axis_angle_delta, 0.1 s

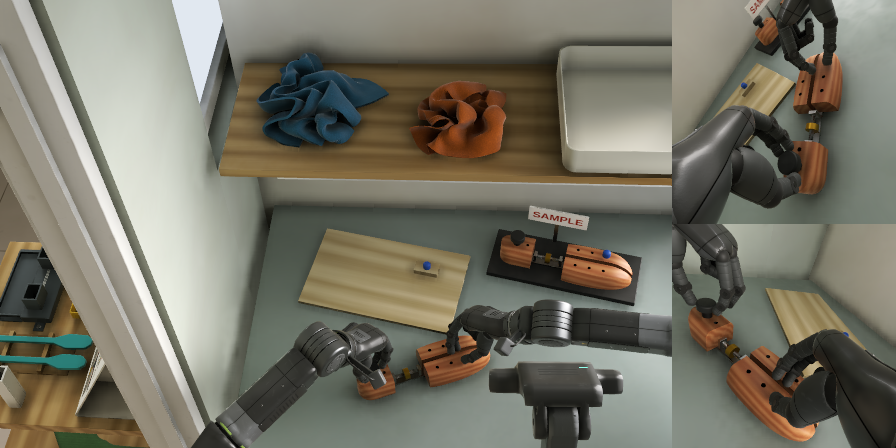R 466 133 54, -17 37 -91, 69 71 16, 13, tips 15 33 123, 24 61 125, 6 61 125, -10 40 66, -21 39 60. L 408 296 74, -1 0 -100, -85 52 0, 27, tips 16 -27 124, 24 -68 125, 6 -68 125, -10 -40 59, -22 -40 54. Base. Camera -465 142 1580, 62 13 -77, 11 -99 -8

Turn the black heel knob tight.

right position: 0.0 0.0 -0.6; rotation: -0.94 0.35 -0.04 0.2; gripper: 2.0; thumb: -0.3 -0.7 0.1; index: 0.0 0.0 0.0; middle: 0.0 0.0 -0.1; ring: 0.0 0.0 0.0; little: 0.0 0.0 0.0
left position: 0.0 -0.1 0.0; rotation: 0.01 -0.01 1.00 26.5; gripper: 2.8; thumb: 0.0 0.1 0.0; index: 0.0 -0.1 0.0; middle: 0.0 0.0 0.0; ring: 0.0 0.0 0.2; little: 0.1 0.0 0.2
base: 0.0 0.0 0.0
